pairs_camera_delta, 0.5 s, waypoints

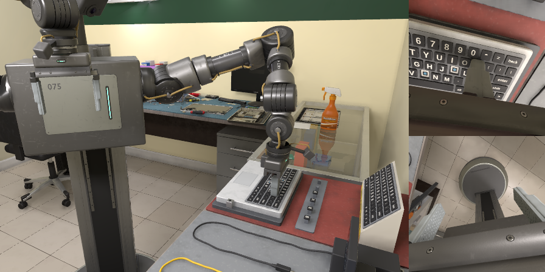R -311 -67 691, 1 94 33, -97 9 -24, 110. L 212 167 895, 0 94 33, -46 30 -84, 0. Base. Camera 1304, -1 -94 -33

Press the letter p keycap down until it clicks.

R: position x=+0 y=+0 z=+0 | L: position x=-1 y=+2 z=+1 rotation rx=+0.0 ry=-0.1 rz=+0.0 grip=+1 | base forward=+0 left=+0 turn_left=+0.0
